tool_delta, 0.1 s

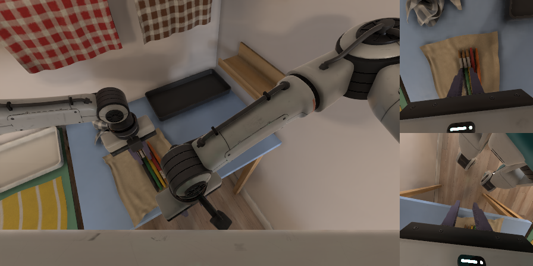R -19 508 104, 1 100 0, -84 1 -54, 40. L -189 543 266, 0 100 0, 83 0 56, 20. Base. Head 0 56. Camera 570, 0 83 56, 100 0 0

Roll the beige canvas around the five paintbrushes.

R495498500 L501502495 B500500500
